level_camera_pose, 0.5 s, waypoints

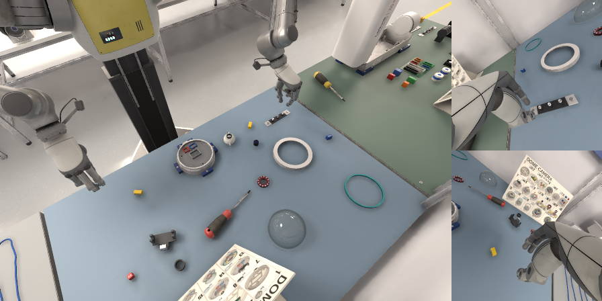R -402 562 326, 0 100 0, 57 0 -82, 44, tips 14 21 134, 25 81 135, 7 81 135, -11 44 71. L 212 642 704, 0 100 0, -77 0 64, 7, tips 16 -34 134, 17 -67 135, 7 -47 80, -11 -43 72. Base. Camera 705, -3 81 59, 100 4 0
R399640332500600500557500418044t500500500i500500500m500500500r500500500 L553661426500600500423500564007t500500500i500500500m500500500r500500500 B500500500

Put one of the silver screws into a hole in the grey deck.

R400641331500600500557500418044t500499500m500499500 L553670422
